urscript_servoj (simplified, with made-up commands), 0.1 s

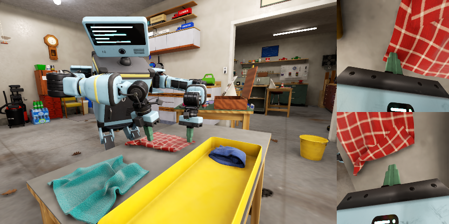R joints 121 22 -94 77 102 -77 -57, 577 -61 74, -11 25 -96, 94 35 -1, 0. L joints 114 35 -92 89 83 -76 -14, 573 161 14, 4 -10 -99, -93 -36 0, 0. Torso joints 295. Base. Camera 1165 -348 302, -83 54 -18, 55 84 -2
right: servoj([2.1171, 0.3814, -1.6345, 1.3507, 1.7810, -1.3372, -0.9950])
right: rq_move(255)
left: servoj([1.9843, 0.6028, -1.6001, 1.5613, 1.4450, -1.3298, -0.2404])
left: rq_move(255)
set_torso([0.295])
set_base([0.000, 0.000, 0.0000])

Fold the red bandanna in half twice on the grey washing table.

right: servoj([2.1172, 0.3808, -1.6345, 1.3495, 1.7810, -1.3376, -0.9957])
left: servoj([1.9790, 0.6291, -1.5986, 1.5732, 1.4449, -1.3299, -0.2560])
set_base([0.000, 0.000, -0.0003])
